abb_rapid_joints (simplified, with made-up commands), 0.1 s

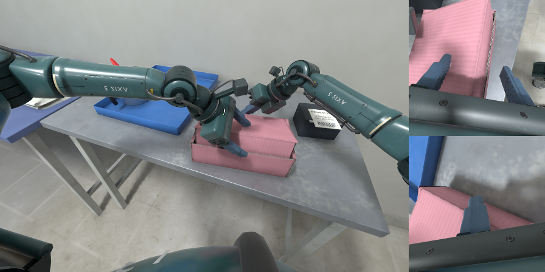R joints 78 16 -72 59 -87 64 11, 631 -1 75, 20 58 -79, 47 -76 -44, 0. L joints 99 40 -100 114 -89 39 -22, 454 -2 120, 24 -66 -71, -95 0 -32, 78. Torso joints 314. Base. Camera 110 19 428, 72 17 -68, 23 -97 0
T_ROB_R: MoveAbsJ [77.9,16.3,-71.7,59.1,-87.3,64.4,11.2], v10, fine, tool0;
T_ROB_R: g_MoveTo 0.0;
T_ROB_L: MoveAbsJ [98.5,40.2,-100.1,113.9,-89.2,38.9,-22.1], v10, fine, tool0;
T_ROB_L: g_MoveTo 78.2;
Set_torso [313.8];
Set_base [0.0,0.0,0.0];

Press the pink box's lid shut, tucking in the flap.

T_ROB_R: MoveAbsJ [78.0,16.3,-71.7,59.1,-87.3,64.5,11.2], v10, fine, tool0;
T_ROB_L: MoveAbsJ [97.1,40.0,-100.1,113.3,-86.4,39.6,-23.2], v80, fine, tool0;
T_ROB_L: g_MoveTo 81.2;
Set_base [0.0,-0.1,0.0];
